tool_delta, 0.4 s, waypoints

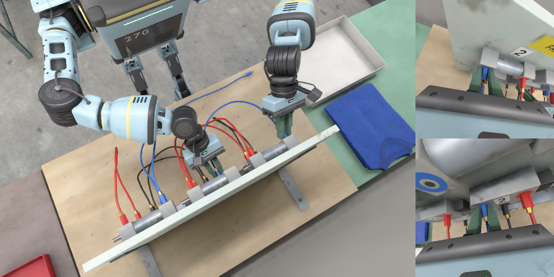R 53 783 140, 46 72 -51, -85 21 -47, 15. L 237 679 236, 18 74 -64, -86 -20 -47, 15. Base. Camera 1853, 3 95 30, 100 -3 0

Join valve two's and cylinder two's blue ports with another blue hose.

R501502506500500500511 L502501507500500500515
